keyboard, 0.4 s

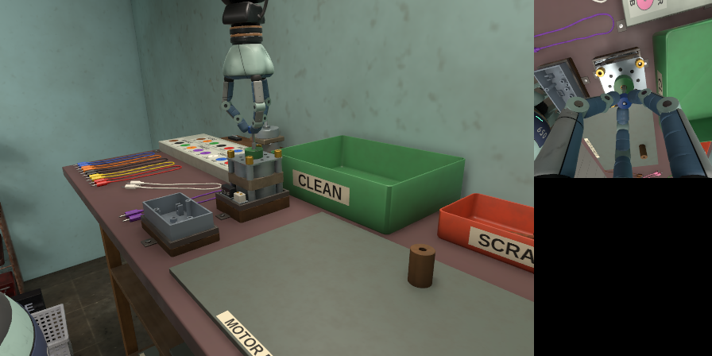R -36 129 725, 0 100 -1, 99 0 -13, 14, tips 0 -13 146, 14 8 147, -14 7 146. Base. Camera 300, -1 31 95, 100 5 0

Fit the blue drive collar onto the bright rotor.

> f19 x13
